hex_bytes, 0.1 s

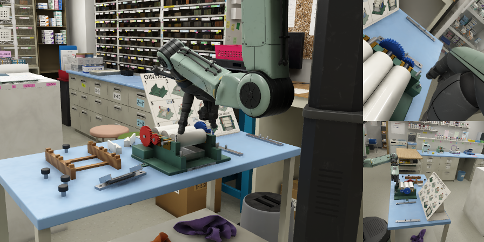R 59 287 1190, -1 100 0, 79 1 61, 83, tips 19 -13 147, 20 124 149, 7 53 93, -13 49 78. Base. Camera 420, 0 22 98, 100 -2 0

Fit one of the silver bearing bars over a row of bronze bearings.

800800800800800800488800800800800800800800800800800800800800800800
